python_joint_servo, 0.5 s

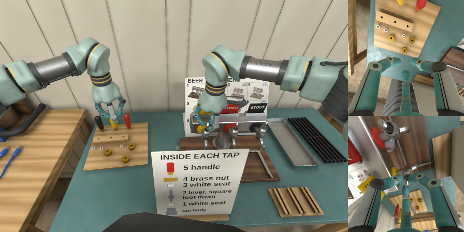R joints 99 16 -99 82 -115 101 72, 556 -52 237, 4 -2 -100, -79 61 -4, 19, tips 0 -16 147, 14 9 146, -16 9 146. L joints 93 47 -89 89 -126 114 -24, 543 305 240, 0 0 -100, 88 -48 0, 28, tips 0 22 146, 19 -11 147, -19 -11 147. Torso joints 387. Base. Head 8 42. Camera 110 13 668, 73 10 -67, 14 -99 0
right.servo_j([1.719, 0.279, -1.734, 1.438, -2.008, 1.763, 1.261])
right.gripper.move(0.019)
right.move_thumb(0.000, -0.016, 0.147)
right.move_index(0.014, 0.009, 0.146)
right.move_middle(-0.016, 0.009, 0.146)
left.servo_j([1.616, 0.828, -1.551, 1.548, -2.195, 1.982, -0.427])
left.gripper.move(0.028)
left.move_thumb(0.000, 0.022, 0.146)
left.move_index(0.019, -0.011, 0.147)
left.move_middle(-0.019, -0.011, 0.147)
torso.move(0.387)
base.move(0.000, 0.000, 0.000)
head.move(0.140, 0.732)

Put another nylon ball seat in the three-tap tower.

right.servo_j([1.780, 0.294, -1.723, 1.455, -1.978, 1.809, 1.237])
right.gripper.move(0.035)
right.move_thumb(0.000, -0.026, 0.147)
right.move_index(0.022, 0.013, 0.147)
right.move_middle(-0.023, 0.013, 0.147)
left.servo_j([1.616, 0.829, -1.550, 1.550, -2.195, 1.982, -0.426])
left.gripper.move(0.029)
left.move_thumb(0.000, 0.023, 0.147)
left.move_index(0.020, -0.011, 0.147)
head.move(0.143, 0.732)
